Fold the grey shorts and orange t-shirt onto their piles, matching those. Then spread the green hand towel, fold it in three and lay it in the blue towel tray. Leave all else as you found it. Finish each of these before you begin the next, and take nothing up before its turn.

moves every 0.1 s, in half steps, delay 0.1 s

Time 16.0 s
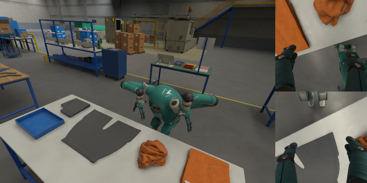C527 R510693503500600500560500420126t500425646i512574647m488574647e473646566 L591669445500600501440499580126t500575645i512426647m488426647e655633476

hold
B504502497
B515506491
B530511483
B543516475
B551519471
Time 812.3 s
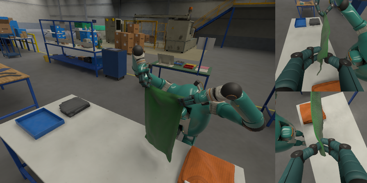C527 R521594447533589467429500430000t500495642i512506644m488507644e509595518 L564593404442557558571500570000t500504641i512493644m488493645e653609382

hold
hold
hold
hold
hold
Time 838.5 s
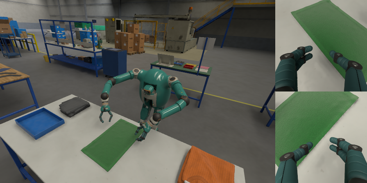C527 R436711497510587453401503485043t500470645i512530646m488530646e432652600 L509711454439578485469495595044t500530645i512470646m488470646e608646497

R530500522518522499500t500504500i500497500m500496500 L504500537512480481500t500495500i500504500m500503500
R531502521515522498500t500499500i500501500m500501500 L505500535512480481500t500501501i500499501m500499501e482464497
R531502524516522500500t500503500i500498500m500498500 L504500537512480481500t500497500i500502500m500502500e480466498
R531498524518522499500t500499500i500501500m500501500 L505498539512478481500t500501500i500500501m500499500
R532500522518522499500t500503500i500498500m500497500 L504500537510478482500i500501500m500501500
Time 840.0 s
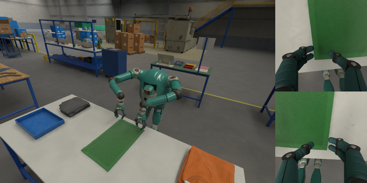C527 R466716520495600495411498546038t500472646i512527646m488527646e438649590 L516716488495600492421501562039t500528645i512473647m488473646e589633497

R525524518515520498500 L504524526510482482500
R514530512511514498500 L506530517507488489500
R507534508504506500500 L505534509
R504530507e504510500 L503530505502498499500
R502524503e502504499 L501524502
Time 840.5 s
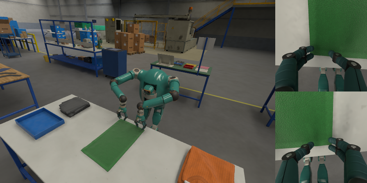C527 R470724523496600503416495554038t500472646i512527646m488527646e440653587 L517724493505600498416505554039t500528645i512473647m488473646e584638499

R500512500 L500512500
L501508502
hold
hold
hold
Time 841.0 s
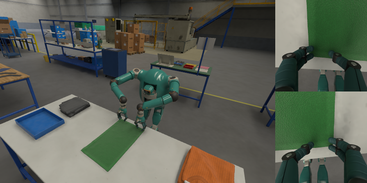C527 R470725523496600503416495554038t500472646i512527646m488527646e441653587 L517725493504600498416505554039t500528645i512473647m488473646e583639499

hold
L501502502
R499502503 L502502503497500499500
R500504504 L502504503
R502506503 L501504502
R501506502 L501506502
R500506500 L500506500
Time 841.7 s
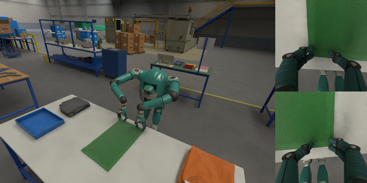C527 R470726524496600503416495554038t500472646i512527646m488527646e440653588 L517726493505600497416506554039t500528645i512473647m488473646e583639499

R500506500 L500506500
R500506500 L502506499
L502506499
R500502500
hold
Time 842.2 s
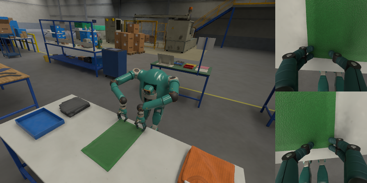C527 R470727524496600503416495554038t500472646i512527646m488527646e441654588 L517727493504600497416506554039t500528645i512473647m488473646e583640499

hold
Rt500500499
R500502500 L500504500
R500506500 L500506500
L502508499502500499500t500500501
R498504501 L502506499t500500501
R500504500501500502500t500504500i500497500m500496500 Lt500496499i500504499m500503499
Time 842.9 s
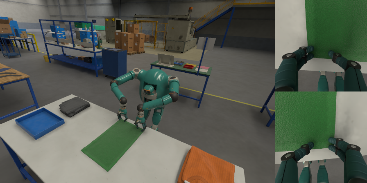C527 R470728524496600503416495554038t500472645i512527646m488527646e441654588 L517728493504600498416505554038t500528645i512473647m488473646e583640499

R501504497502500503500t500516496i500488497m500487497 L500506500498502497500t500484495i500513496m500512497
R501504497502500503500t500527489i500479493m500478493 L498506501t500474490i500521493m500521494
R500504500502500503500t500530487i500477492m500477492 L498504501497500495500t500471487i500523492m500523492
R502502499503500505500t500523489i500481493m500481493 L498502501t500478490i500519494m500519494
R503500498t500511496i500489497m500489497 L497500502497500495500t500487495i500512497m500512497
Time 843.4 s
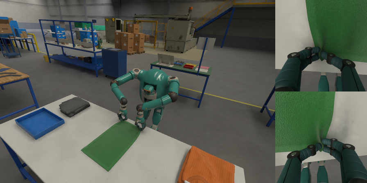C527 R471729524493600505416492554000t500494638i512509641m488509642e442655586 L517728494507600496417508555000t500507638i512491642m488489642e581640499

R503502498502500503500t500512496i500488497m500488497 L498504501t500485494i500513496m500514496
R502504499502500503500 L498506501498500497500i500513495
R502506499502500503500t500515493i500485495m500486494 L498508501498500497500t500483491i500516493m500516493
R503508498502500503500i500485494m500485493 L497508502498500497500t500482491m500517493
R503508498502500503500t500517491i500483493m500484493 L497506502498500497500t500482490i500517493
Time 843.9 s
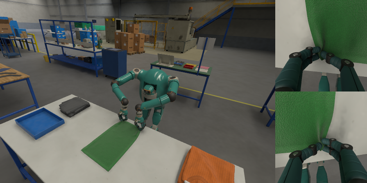C527 R471729523490599506417488554000t500495640i512509644m488509644e444655584 L516729494510599493417512554000t500507640i512491643m488489644e578640500

R503506498502500503500m500483492 L497506502498500497500m500518492
R503506498504500502500t500517490i500483492 L497508502498500497500t500482490
R505506497504500502500t500518490i500482492m500482492 L497508502i500518492m500519492
L498506504499500498500
hold
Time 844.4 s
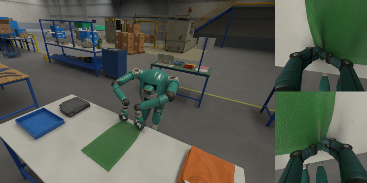C527 R472729523487599509417484554000t500495640i512509644m488509644e446654582 L516728494513599491417515554000t500507641i512491644m488489644e576640501

Lt500481489
R502504499t500518489i500481491m500481491 L498506501
hold
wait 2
Re501490497
Re500472493
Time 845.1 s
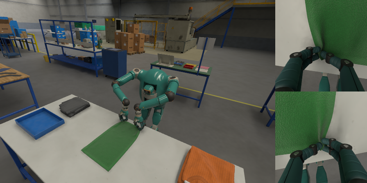C527 R472729523487599509417484554000t500495641i512509644m488508644e446654582 L516728494513599491417516554000t500507641i512491644m488489644e576640501

Re503460489
R501506502e506456487
Re508456486
Re511458487 Lm500519491
R501502502t500519489e509464488 L501504502
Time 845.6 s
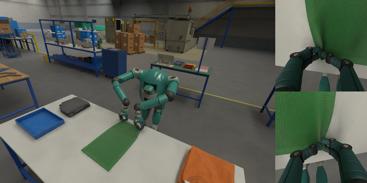C527 R472729523487599508417484554000t500495641i512508644m488508644e448642578 L516728494513599491417516554000t500507641i512491644m488489645e576640501

R502496503499498498500e502476496 L502498503503500501500
R503488505 L503490505503498501500
R501478506498496497500 L504480507502496503500
R503472510498496497500m500481490 L506476510502496503500t500480489i500518491m500519491
R506472513498496497500 L508474514502496503500
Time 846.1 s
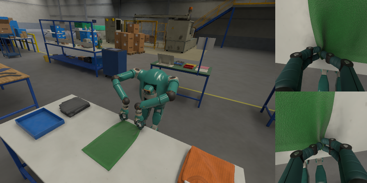C527 R473725524488599507416486552000t500495641i512508644m488508645e446636580 L517725496512599493416514552000t500507641i512491644m488489645e579638500

R509476515 L510476517504498502500
R510480520501498497500 L514480519t500480488i500519491m500520491
R513482522 L515484524
R515484524 L517484527
R517486527 L516484530t500479488
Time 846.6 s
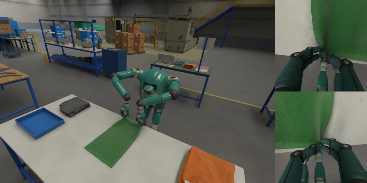C527 R476719529490599506415488551000t500495641i512508644m488508645e443632583 L520719502511599494415512551000t500507641i512492645m488489645e583634499

R518488529 L519486531
R518488529 L520488532
R519488531e495482508 L520486532m500521490e511482498
R516486530 L519486531
R518484529 L518486529
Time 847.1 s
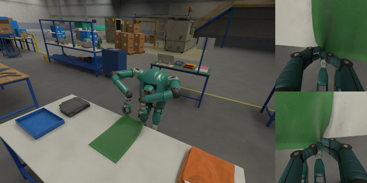C527 R480715537490599506415488551000t500495641i512508644m488508645e441628586 L525715510510599494415512551000t500507642i512491645m488489645e587629498

R517484527 L518484529502500499500
R517484527503500498500e505466501 L517482527i500520490
R518484526e529420490 L513484529503502498500e497460507
R516482526504500500500e545398485 L513482529e474408523
R514482527e543414490 L515482528503500498500e465388535
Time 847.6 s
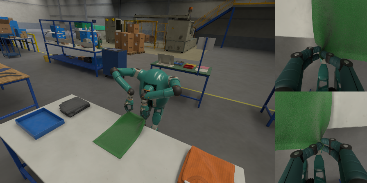C527 R485710545490599508414488550000t500495641i512508644m488508645e446613585 L530710518511599496416512552000t500507642i512492645m488489645e586618500

R514484527503502498500e534434498 L516482526e474410534
R514482527e529446501 L516482526503500498500e484434528
R516480526503500498500e525452503 L517482525503500498500t500478487e490446525
R517482527e524458504 L517480527503500498500e493454523
R517480527503500498500e523460507 L515478528e495458522
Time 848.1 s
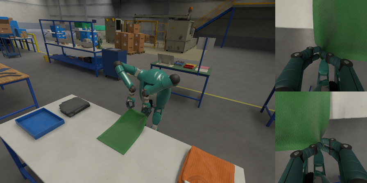C527 R489705552492599510415488551000t500495641i512508644m488508645e454598585 L535705525513599498415512552000t500507642i512492645m488489645e581600508

R517480527e520464506 L514480527503500498500e496464521
R515482524503500498500e517470508 L513482522e499470517
R512484521e514476508 L512484521e502474515
R510488517e510482505 L509488515502500499500e503480512
R507492512e507492503 L506492510
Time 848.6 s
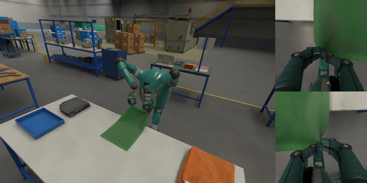C527 R493700558493599512415488550000t500495641i512508644m488508645e458590587 L538700531514599500415512552000t500507642i512492645m488489645e581592513

Re501498502 L503496505
hold
hold
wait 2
R500496500 L500496500
R500490500502500499500 L500490500
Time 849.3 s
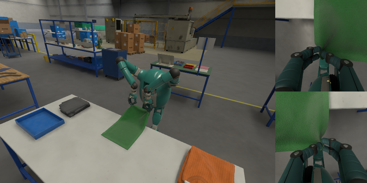C527 R493700559493599512415488550000t500495641i512508644m488508645e458589588 L538700532514599500415512552000t500507642i512492645m488489645e581591513

R501484502 L501484502502502499500
R501480502502500499500 L501480502
R501476502503498498500 L500476500502500499500
R502474499 L501474502
R500472500503500498500 L500474500502500499500
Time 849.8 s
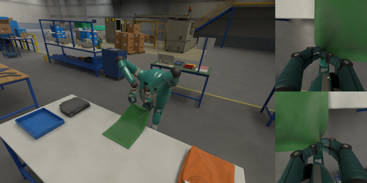C527 R494695559494599514414488550000t500495641i512508644m488508645e457587591 L539695532515599502416512552000t500507642i512492645m488489645e585589514

R500472500503500498500 L502474499503500498500
R499474498503500498500 L499472498503500498500
R498474497503500498500 L499472498503500498500
R498476497503500498500 L498476497503500498500
R498478497i500481490 L498478497503500498500
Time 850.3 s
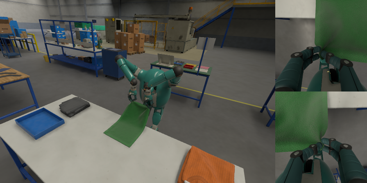C527 R493687559496599517414488549000t500495641i512508644m488508645e455586594 L539687532516599504416512553000t500507642i512492645m488489645e588587514

R498482497502500499500 L498482497
R498488497503500501500 L497488495502500499500
R496498493503500498500e506500494 L496498493
R494504490503500498500e502506492 L495506491503500498500e492506498
R492510486505500497500e496518486 L493510485505500497500
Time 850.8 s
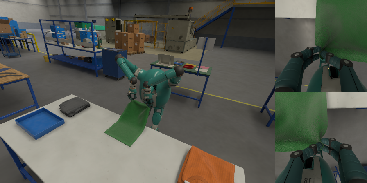C527 R493685558498598519414488549000t500495641i512508644m488508645e455586594 L538685531518598506416512553000t500507642i512492645m488489645e588588513

R489512481507500496500e495520484 L488510479507500496500
R487520478509500495500 L487520478508500493500
R484516474507500496500 L485518476507500496500
R485518476507500496500 L485518476507500496500
R488520477507500496500 L487520475507500496500
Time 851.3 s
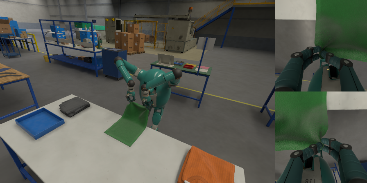C527 R489688552501597525413488548000t500495641i512508644m488508645e454593589 L534688525522597513416512554000t500507642i512492645m488489645e584594510

R487520475507500496500 L485522476507500496500
R485520476507500496500 L485522476507500496500
R485522476507500496500 L487522478507500496500
R487522478507500496500 L487522478507500496500
R487522478507500496500 L487522478507500496500
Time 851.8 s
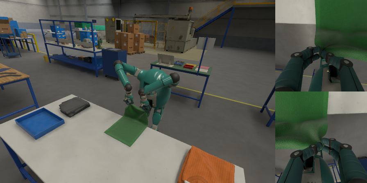C527 R486694546505595532413489547000t500495641i512508644m488508645e453601583 L531694519526595519417512554000t500507642i512492645m488489645e579602507

R487522478507500496500 L487522478507500496500
R487524478507500496500 L487522478507500496500
R487524478507500496500 L487524478507500496500
R488522479507500496500 L489524478507500496500
R489522478505500497500 L488524479505500497500
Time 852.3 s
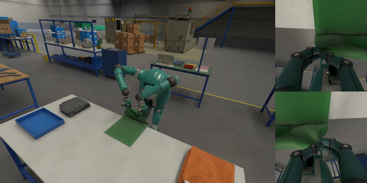C527 R482700540509592539412489547000t500495641i512508644m488508645e454611578 L527700513530592526417511555000t500507642i512492645m488489645e574612506

R489524478505500497500 L488524479505500497500
R488524479505500497500 L488524479505500497500
R488524479505500497500 L489524478505500497500
R488524479505500497500e516532481 L489524481505500497500
R488526479505500497500 L489524481505500497500
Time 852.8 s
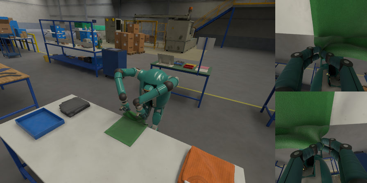C527 R479706534512589544412489546000t500496641i512508644m488508645e457620573 L524706507533589531418511556000t500507642i512492645m488489645e568621506

R488524479503500498500 L488524479503500498500
R488526479503500498500 L488526479503500498500
R488524479503500498500 L488524479503500498500
R489522481503500498500 L489522481503500498500
R490518483503500498500 L491520485503500498500
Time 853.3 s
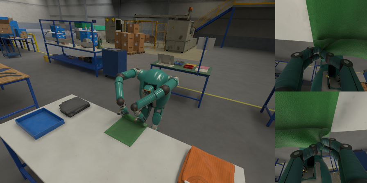C527 R476713529514587547412490546000t500496641i512508644m488508645e462631568 L520713502535587535418510556000t500507642i512492645m488489645e562632508

R492514486 L493516488503500498500
R497512490502498499500 L497512490
hold
hold
hold
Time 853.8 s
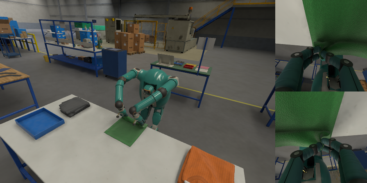C527 R474716526515586549411490545000t500496641i512508644m488508645e465635566 L519716499536586536418510556000t500507642i512492645m488489645e559636509

hold
R500496504 L501496502
R502490508499502503500 L504488507498500501500
R507482515495502503500 L507480515495500503500e516458492
R511476519495500503500 L510476520495500503500e521450492
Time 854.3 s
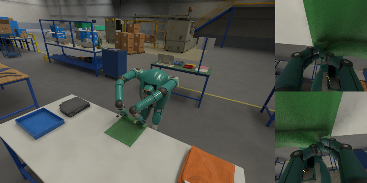C527 R475715527514587548412489546000t500496641i512508644m488508645e462631568 L520714500535587535418510556000t500507642i512492645m488489645e562632508

R512472523495500503500 L513474522493500504500
R513474525493500504500 L515474524493500504500
R515470524493502504500e483444522 L515468524493500504500
R516470526493502504500 L514470527493500504500
R517470527493500504500 L516472526493500504500
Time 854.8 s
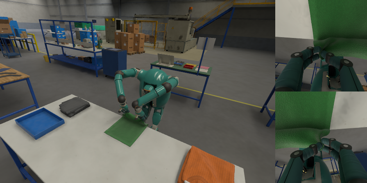C527 R478707534511590542412489547000t500496641i512508644m488508645e457617574 L523707507532590529418511556000t500507642i512492645m488489645e569618506

R516470526493500504500 L515470524493500504500
R516472526493500504500 L516470526493500504500
R516472526493500504500 L516472526493500504500
R516472526493500504500 L514472527493500504500
R517472527493500504500 L514472527493500504500
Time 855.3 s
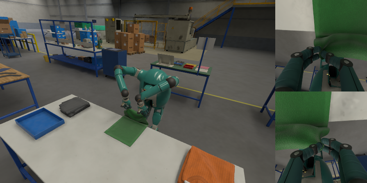C527 R482699541507593536413488548000t500495641i512508644m488508645e454606580 L528699514528593523417512555000t500507642i512492645m488489645e576607506

R517472527491500505500 L516472526491500505500e521458511
R516472526491500505500 L516472526491500505500e520456514
R516472526493500504500 L517472527493500504500
R516472526495500503500 L516472526495500503500
R516472526495500503500 L516472526495500503500
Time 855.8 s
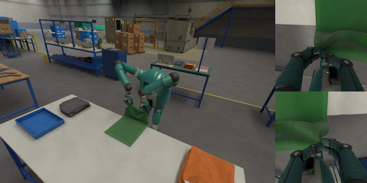C527 R487692548503596529414488549000t500495641i512508644m488508645e453596587 L532692521524596516417512554000t500507642i512492645m488489645e582597509

R516472526493500504500e509462523 L516472526495500503500
R517472527493500504500 L516470526493500504500
R516472526495500503500 L516470526493500504500
R516472526495500503500 L514472527495500503500
R516474526495500503500 L514474527495500503500
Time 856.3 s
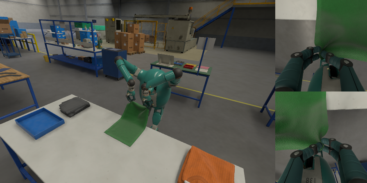C527 R491684555500597523414488549000t500495641i512508644m488508645e455587594 L536684528521597510416513553000t500507642i512492645m488489645e588589513

R515474524495500503500 L515474524495500503500
R513476522498500504500 L512476521497500502500
R510482517498500504500 L510482517498500501500
R506490510 L506488510498500501500
R501500502 L501500502500500500500
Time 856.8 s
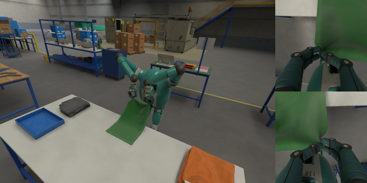C527 R494678560496598519414487550000t500495641i512508644m488508645e456582598 L539678533519598506416513552000t500507642i512492645m488489645e592584516

R496508493503500498500 L496510493503500498500
R493518488507500496500 L493518488505500497500e489512493
R490524483509500495500 L491522485507500496500e485516490
R488526479509500495500 L489526481509500495500e478524487
R488530479509500495500 L488532477510500494500
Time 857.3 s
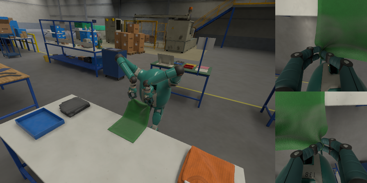C527 R493682558499597524414487549000t500495641i512508644m488508645e455587594 L538682531521597510416512553000t500507642i512492645m488489645e588588513

R487528478509500495500 L487528475509500495500
R485528476509500495500 L485528476509500495500
R485526476508500493500 L485528476509500495500
R484526474508500493500 L485528476509500495500
R484526474509500495500 L484526474509500495500
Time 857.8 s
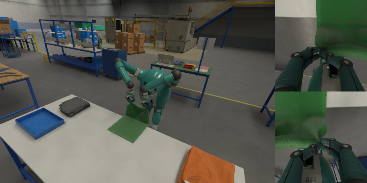C527 R489690552505595532413488548000t500495641i512508644m488508645e453596587 L534690525526595519417512554000t500507642i512492645m488489645e582597509

R484526474509500495500 L484526474509500495500
R484526474509500495500 L484526474509500495500
R484526474509500495500 L484526474509500495500
R484526474507500496500 L484526474509500495500
R484526474507500496500 L487528475507500496500
